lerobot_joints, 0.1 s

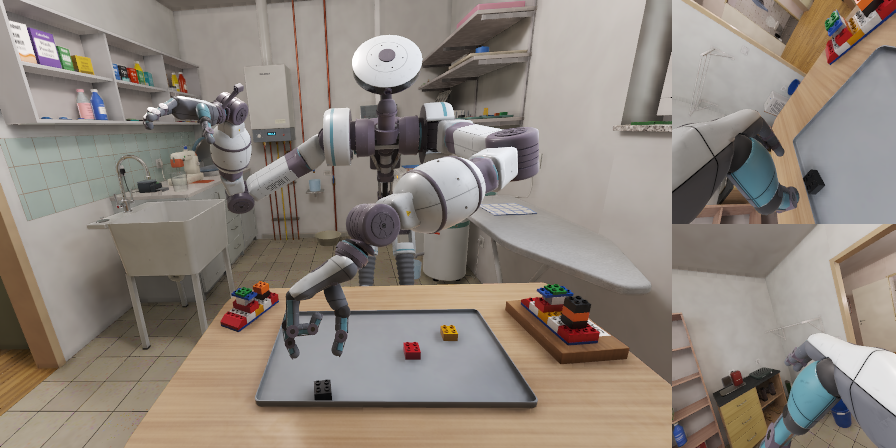R joints 22 59 46 136 -138 78 -99, 568 -548 495, 82 20 -54, 45 -80 39, 119, tips 21 -14 152, 30 130 154, 6 130 155. L joints 110 13 -101 71 78 -31 -23, 901 -164 97, 47 5 -88, -17 98 -4, 36, tips 21 -19 153, 22 -97 154, 8 -54 93. Torso joints 469. Camera 1380 -53 482, -95 -12 -29, -11 99 -5
{"right_j1.pos": 21.7, "right_j2.pos": 59.2, "right_j3.pos": 46.2, "right_j4.pos": 135.6, "right_j5.pos": -138.5, "right_j6.pos": 77.6, "right_j7.pos": -99.1, "right_grip.pos": 100, "right_thumb_x.pos": 21.3, "right_thumb_y.pos": -13.6, "right_thumb_z.pos": 151.9, "right_index_x.pos": 29.9, "right_index_y.pos": 129.6, "right_index_z.pos": 153.6, "right_middle_x.pos": 5.7, "right_middle_y.pos": 130.3, "right_middle_z.pos": 154.5, "left_j1.pos": 110.5, "left_j2.pos": 13.5, "left_j3.pos": -101.1, "left_j4.pos": 71.0, "left_j5.pos": 78.2, "left_j6.pos": -31.4, "left_j7.pos": -23.4, "left_grip.pos": 30, "left_thumb_x.pos": 21.3, "left_thumb_y.pos": -18.9, "left_thumb_z.pos": 152.6, "left_index_x.pos": 21.7, "left_index_y.pos": -96.8, "left_index_z.pos": 154.3, "left_middle_x.pos": 8.3, "left_middle_y.pos": -54.2, "left_middle_z.pos": 92.6, "t1.pos": 468.6}

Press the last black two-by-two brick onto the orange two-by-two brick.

{"right_j1.pos": 21.7, "right_j2.pos": 59.2, "right_j3.pos": 46.2, "right_j4.pos": 135.6, "right_j5.pos": -138.5, "right_j6.pos": 77.6, "right_j7.pos": -99.1, "right_grip.pos": 100, "right_thumb_x.pos": 21.2, "right_thumb_y.pos": -13.5, "right_thumb_z.pos": 151.9, "right_index_x.pos": 30.0, "right_index_y.pos": 129.5, "right_index_z.pos": 153.6, "right_middle_x.pos": 5.7, "right_middle_y.pos": 130.2, "right_middle_z.pos": 154.5, "left_j1.pos": 109.6, "left_j2.pos": 13.3, "left_j3.pos": -101.2, "left_j4.pos": 68.8, "left_j5.pos": 78.6, "left_j6.pos": -30.4, "left_j7.pos": -25.4, "left_grip.pos": 31, "left_thumb_x.pos": 21.3, "left_thumb_y.pos": -18.9, "left_thumb_z.pos": 152.6, "left_index_x.pos": 21.7, "left_index_y.pos": -97.0, "left_index_z.pos": 154.3, "left_middle_x.pos": 8.3, "left_middle_y.pos": -54.2, "left_middle_z.pos": 92.7, "t1.pos": 468.4}
